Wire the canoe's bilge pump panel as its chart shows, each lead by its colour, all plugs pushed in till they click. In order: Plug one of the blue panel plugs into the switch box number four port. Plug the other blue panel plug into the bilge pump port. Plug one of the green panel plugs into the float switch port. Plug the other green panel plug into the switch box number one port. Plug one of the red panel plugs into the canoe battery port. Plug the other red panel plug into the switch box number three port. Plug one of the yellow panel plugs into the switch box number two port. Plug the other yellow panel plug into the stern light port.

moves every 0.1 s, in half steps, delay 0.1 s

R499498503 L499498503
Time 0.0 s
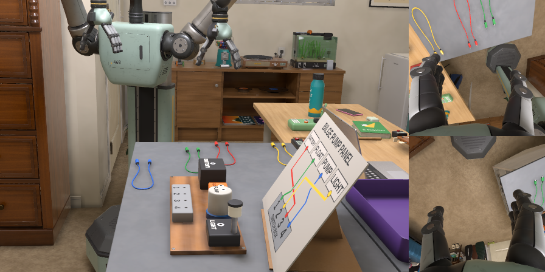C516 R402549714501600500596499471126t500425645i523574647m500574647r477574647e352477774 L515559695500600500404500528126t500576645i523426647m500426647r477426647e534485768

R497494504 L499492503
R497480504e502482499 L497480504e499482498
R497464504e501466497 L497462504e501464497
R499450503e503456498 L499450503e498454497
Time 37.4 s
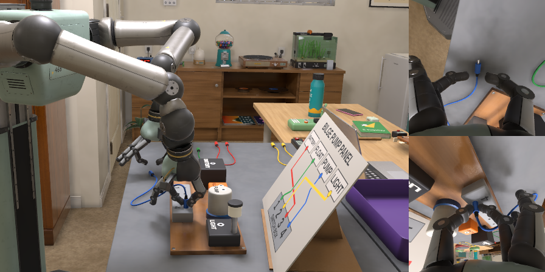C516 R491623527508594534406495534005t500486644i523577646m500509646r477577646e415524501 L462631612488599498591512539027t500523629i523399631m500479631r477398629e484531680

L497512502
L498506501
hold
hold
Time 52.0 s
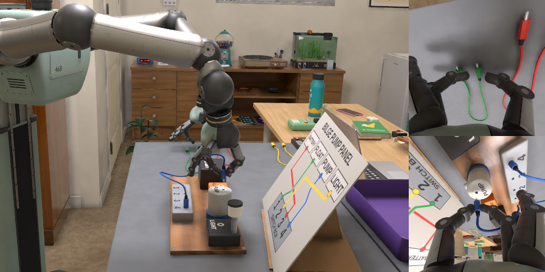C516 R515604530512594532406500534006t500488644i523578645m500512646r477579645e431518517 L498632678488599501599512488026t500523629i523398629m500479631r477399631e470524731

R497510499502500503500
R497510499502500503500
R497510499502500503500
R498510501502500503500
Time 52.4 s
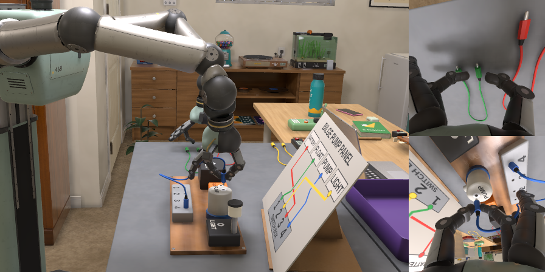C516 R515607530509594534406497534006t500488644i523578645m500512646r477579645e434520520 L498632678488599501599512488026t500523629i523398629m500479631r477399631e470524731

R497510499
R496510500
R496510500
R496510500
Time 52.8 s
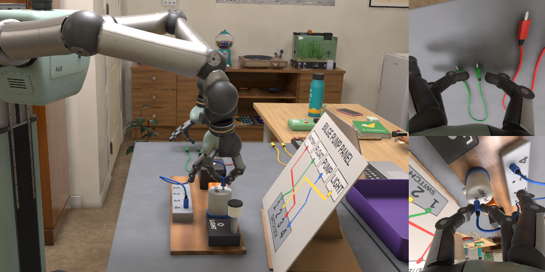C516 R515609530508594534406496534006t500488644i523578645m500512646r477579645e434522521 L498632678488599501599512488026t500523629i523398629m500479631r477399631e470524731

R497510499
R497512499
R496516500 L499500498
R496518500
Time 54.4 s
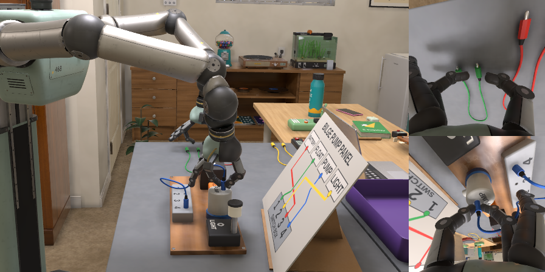C516 R515612530509594534406496534005t500490644i523578645m500513646r477579645e435523521 L498632678488599501599512488026t500523629i523398629m500479631r477399631e470524730

R495500498498500501500
hold
hold
L497502499
L496506497500498500500
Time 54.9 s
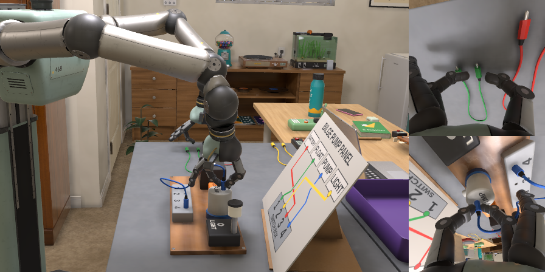C516 R515612530508594534406496534005t500490644i523578645m500513646r477579645e435523521 L498632678488599501599512488026t500523629i523398629m500479631r477399631e470524730

L496508497
L496508497500498500500
L495510498
L497510499
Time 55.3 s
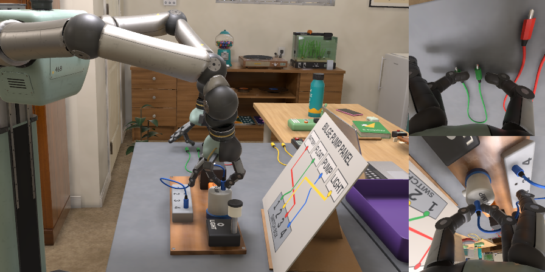C516 R515612530508594534406496534005t500490644i523578645m500513646r477579645e435523521 L498635678488599501599512489026t500523629i523398629m500479631r477399631e471525730

L497510499
L497510499
L497510499
L497508499
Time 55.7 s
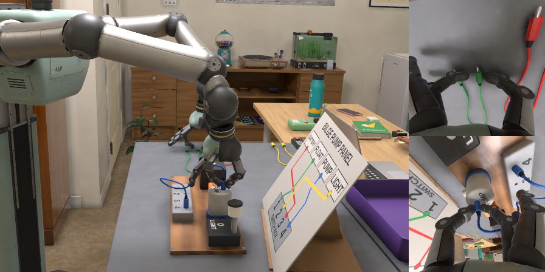C516 R515612530508594534406496534005t500490644i523578645m500513646r477579645e435523521 L498637677488599501599512489026t500523629i523398629m500479631r477399631e471526730

L497508499e504514495
R496498500 L497498499e503502496
Lt500500501
hold
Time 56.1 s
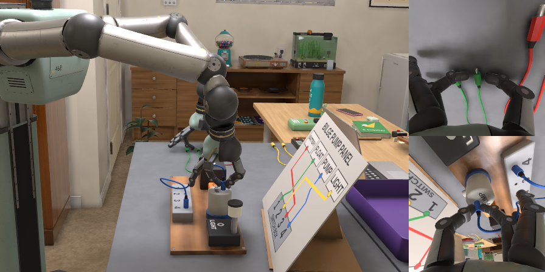C516 R515612530508594534406496534005t500490644i523578645m500513646r477579645e435523521 L498638677488599501599512489026t500523628i523398629m500479631r477399631e471527730

hold
hold
hold
Rt500529482i500499500r500499501 Lr500498498
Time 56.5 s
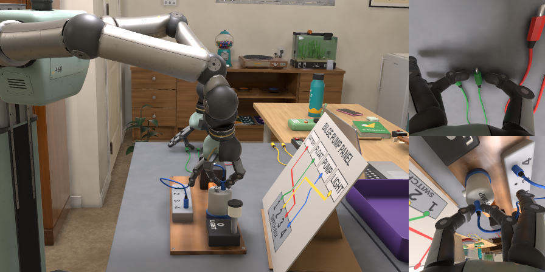C516 R515611530508594534406496534005t500490644i523578645m500513646r477579645e435523521 L498638677488599501599512489025t500523629i523398629m500479631r477399631e471527729

Rt500524486i500502499m500461475r500502499 Lt500496500m500504500
Rt500507495i500512494m500482490r500512494 Lt500495500m500505500
Rt500487501i500521487m500507500r500514492 Lm500505500
Rt500482501i500517489m500515501r500517489 Lt500496500m500505500
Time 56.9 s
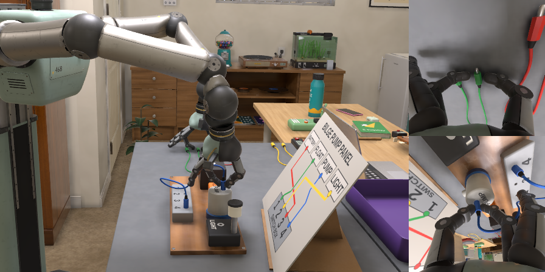C516 R515611530508594534406496534007t500488644i523585642m500513645r477585642e435523521 L497638677488599501599512489019t500519629i523398629m500483631r477400631e471527729

Rt500481501i500513491m500518501r500513491 Lt500497500m500505500
Rt500488501i500507494m500512501r500511492 Lt500497500m500505500
Rt500495500i500504496m500504500 Lt500496500m500505500
Rt500499500i500502498 Lt500496500m500502500
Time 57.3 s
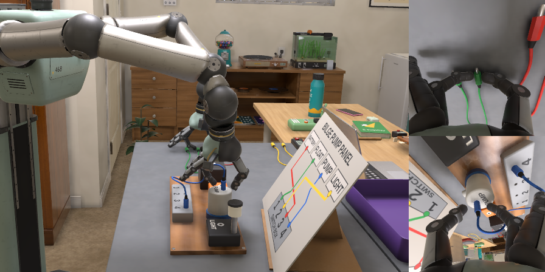C516 R515612530508594534406496534041t500470645i523601631m500529646r477601630e435523521 L498638677488599501599512489010t500516629i523398629m500488631r477400631e471527729

Lt500497497i500501501m500506496r500498498
Rr500502498 Lt500491493i500505504m500517488r500501501
Lt500485488i500506505m500526479r500504503
Lt500484489i500506505m500526479r500506505
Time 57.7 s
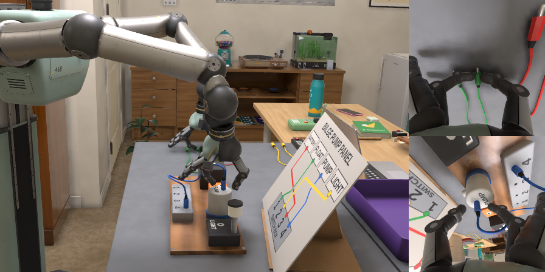C516 R515611530508594534406496534041t500470645i523603629m500528646r477601631e435523521 L498638677488599501599512489007t500514628i523399630m500490630r477400632e471527729

Lt500483489i500506505m500527479r500507505
Li500507505r500506505
L498494501i500507505m500528478r500506504
R497498499 L497490499i500507504r500506504
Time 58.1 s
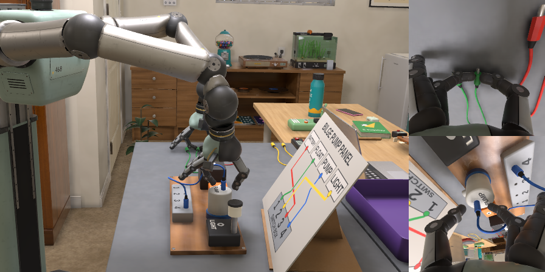C516 R515611530508594534406496534041t500470645i523603629m500528646r477601631e435523521 L498638677488599501599512489005t500513628i523407637m500491630r477408638e471527729

R497494499 L496480497i500507504
R496490500 L497470495498502501500i500507504r500504502
R494478497 L493460483496506505500i500507504
R490466494 L490456469492510507500i500506503r500503501
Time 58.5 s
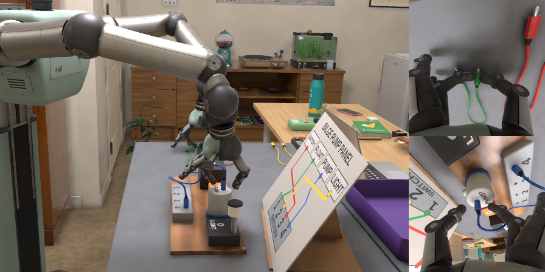C516 R515611530508594534406496534041t500470645i523603629m500528646r477601631e435523521 L497634677488599500599512488005t500513628i523415642m500491630r477414641e471525730

R483460498501496497500 L484454452487514510500r500504502
R476460507500494496500 L478458437482518513500i500503501r500505502
R467462511500492496500 L477460426478522517500
R461460520501490493500 L476464420476522518500r500504502e519492464
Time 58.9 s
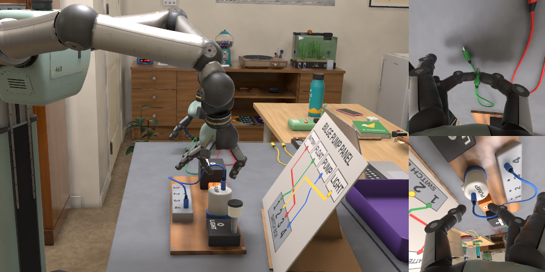C516 R513603530509594534405498532041t500470645i523603629m500528646r477601631e431517518 L494625667480598493596517477005t500513628i523421645m500491630r477418643e471523729

R455460525501486493500 L475466418476522518500
R450462530500484491500 L473466419476524518500
R446464539500484491500 L474466421476524518500
R442464544500484491500 L476466420475522516500
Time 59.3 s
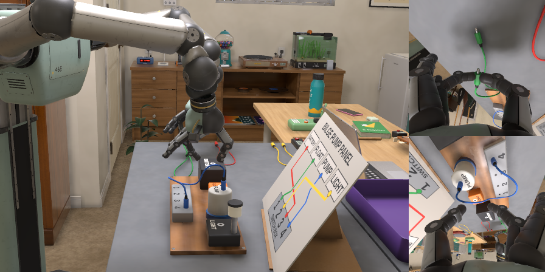C516 R504595535511593534403503523041t500470645i523603629m500528646r477601631e420512509 L489618649465592481587525458005t500513628i523422645m500491630r477422645e475521721

R442466544500482491500 L476466421475522516500
R442466544500482488500 L475466422476524518500
R442466544500482488500 L476466420476524518500
R442466544501482490500e460486481 L475468418475522516500e518504435
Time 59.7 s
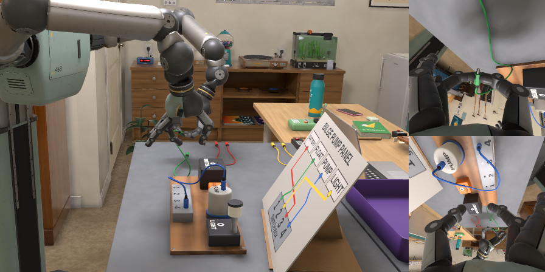C516 R492588545514593535401511511041t500470645i523603629m500528646r477601631e409509501 L483610632449582473575526439005t500513628i523422645m500491630r477422645e479523711

R442466544500482491500 L476468420475522516500
R441464547500482491500 L476466420475522516500
R443466546501482490500 L473466419476522518500
R445470545501482490500 L474468421476522518500
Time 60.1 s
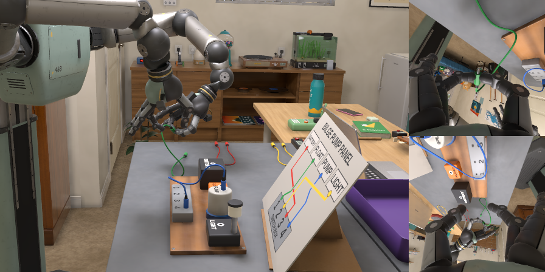C516 R480580555517591537402519497041t500470645i523603629m500528646r477601631e399506497 L478603614434569469559522423005t500513628i523422645m500491630r477422645e483524697

R448472543500482491500 L476468420475522516500
R450474542500484491500 L475468418475524516500
R456480541500486491500 L473468419476524518500
R465490536501488493500 L474468421476522518500
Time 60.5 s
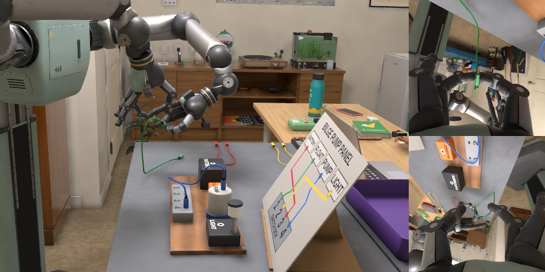C516 R469574564519590539405527485041t500470645i523603629m500528646r477601631e393506494 L472596596421554471542514410005t500513628i523422645m500491630r477422645e484525678

R475500530500490496500e498496501 L477472430478518514500t500483489m500528476
R486508524e506496503 L480476445482516513500
R493510520499496498500 L485482460487512510500
R495512516 L491488475491506505500
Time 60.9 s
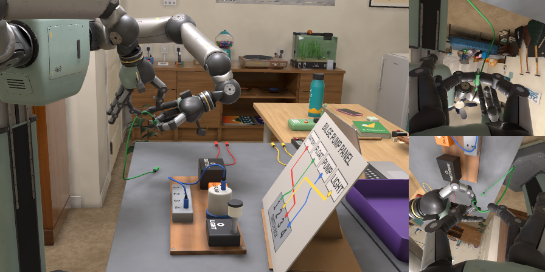C516 R464575571520589540407531478041t500470645i523603629m500528646r477601631e392505494 L467589579411539478525503403005t500513628i523422645m500491630r477422645e480527657

R498510513 L495494491495502503500
R499508510
L497498504
hold
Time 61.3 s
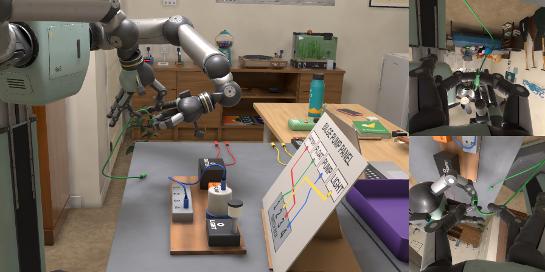C516 R463577573520589540408531477041t500470645i523603629m500528646r477601631e393506494 L466588577409537478523500403005t500513628i523422645m500491630r477422645e479528655

hold
hold
R499500503
L498500505
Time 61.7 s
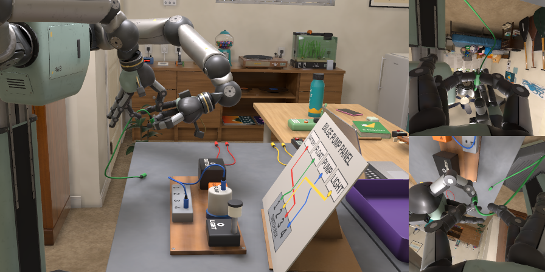C516 R463577572520589540408531477041t500470645i523603629m500528646r477601631e393506494 L466588577410537478524500403005t500513628i523422645m500491630r477422645e479528655

R499498503
hold
hold
hold
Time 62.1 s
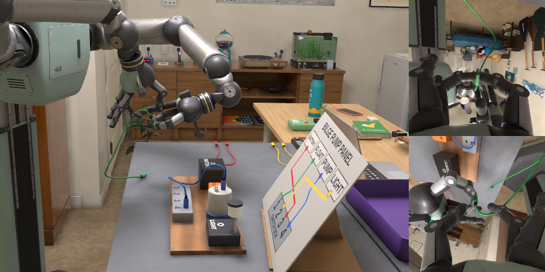C516 R464577572520589540408531477041t500470645i523603629m500528646r477601631e393506494 L466588577410537478524500403005t500513628i523422645m500491630r477422645e479528656

hold
hold
R500506504501500497500t500503500m500497500r500502498
R504514507502500495500t500505500m500496500
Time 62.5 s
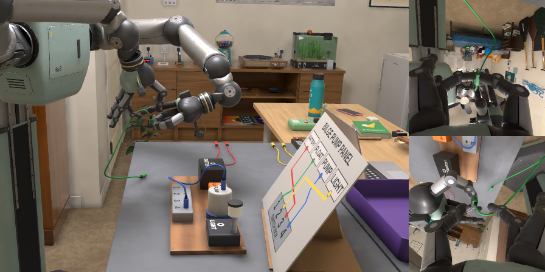C516 R464577573521589540408532477040t500470645i523603629m500528646r477601631e393506494 L466588577410537478524500403005t500513628i523422645m500491630r477422645e479528656

R505522509503500494500t500505500m500496500
R506524510502500495500t500505500m500496500
R505522509500500496500t500505500m500496500
R503514510t500505500m500496500
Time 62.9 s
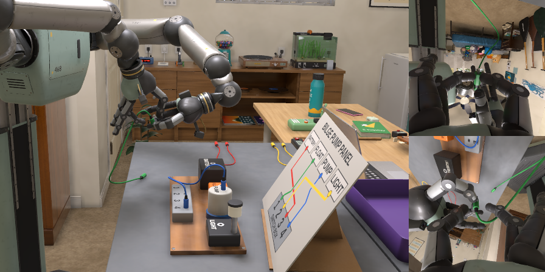C516 R465583574524588541409535478029t500476645i523603629m500523646r477600631e394509494 L466588577410537478524500403005t500513628i523422645m500491630r477422645e479528656

R499506507t500505500m500496500
Rt500505500m500496500
Rt500505500m500496500
Rt500505500m500496500
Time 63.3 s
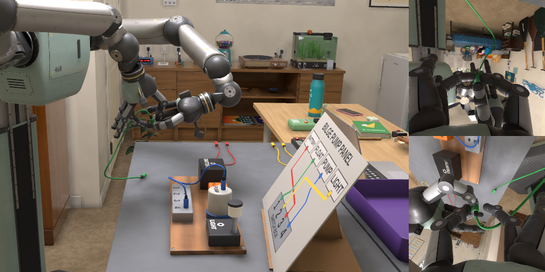C516 R466584574525588541409536478020t500481645i523603629m500519646r477600631e395510494 L466588577410537478524500403005t500513628i523422645m500491630r477422645e479528656

R499498503t500505500m500496500
Rt500505500m500496500
Rt500499500m500496500
Rt500499499m500496500
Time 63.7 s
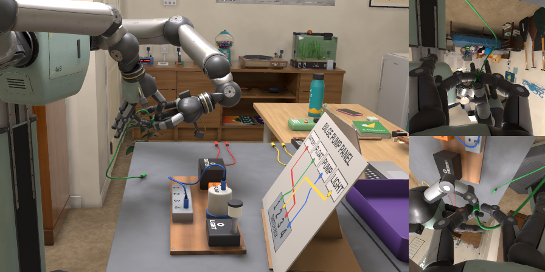C516 R466584574525588541409536478012t500484645i523603629m500514646r477600631e395510494 L466588577410537478524500403005t500513628i523422645m500491630r477422645e479528656

Rm500496500 Lt500484490m500528475
Rm500495500
Rt500501500m500499500
Rt500514495i500497503m500482491r500501499
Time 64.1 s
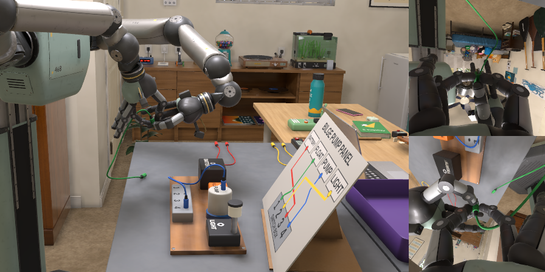C516 R466584574525588541409536478011t500482645i523603629m500511647r477600631e395510494 L466588577410537478524500403005t500513628i523422645m500491630r477422645e479528656

Rt500525488i500495504m500466478r500498502
Rt500532481i500494505m500458467r500495504
Rt500531482i500494505m500458468r500493505
Ri500494505r500493505
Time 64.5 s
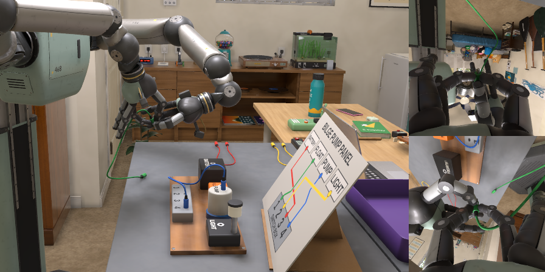C516 R466584574525588541409536478006t500486644i523597634m500509645r477595636e395510494 L466588577410537478524500403005t500513628i523422645m500491630r477422645e479528656

Ri500493505r500493505
Ri500493504r500493504
Ri500493504r500493504
R498496505i500493504r500495503
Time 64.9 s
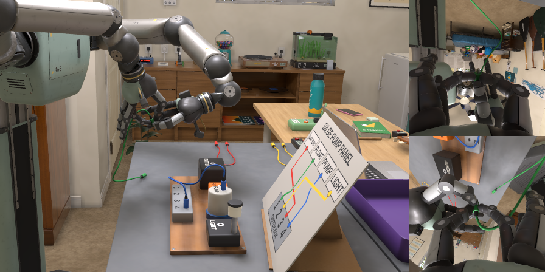C516 R466584574525588541409536478006t500486644i523588639m500509645r477586641e395510494 L466588577410537478524500403005t500513628i523422645m500491630r477422645e479528656

Ri500493504r500494503
Ri500493504
Ri500493503
Rr500497501
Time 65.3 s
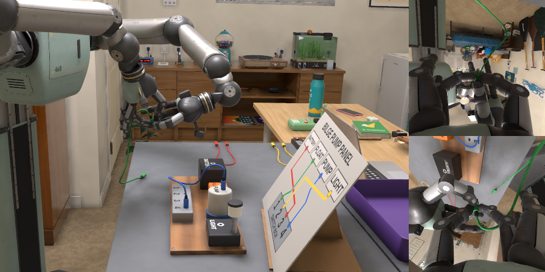C516 R466584575524588541409536478006t500486644i523581644m500509645r477581644e395509494 L466588577410537478524500403005t500513628i523422645m500491630r477422645e479528656

hold
hold
hold
hold
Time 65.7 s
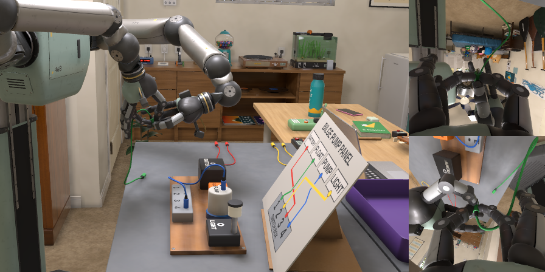C516 R466584575524588541409536478006t500486644i523578645m500509645r477578645e395509494 L466588577410537478524500403005t500513628i523422645m500491630r477422645e479528656

hold
Lt500489494m500522483
Lt500497498m500508496
Lt500501500m500501500
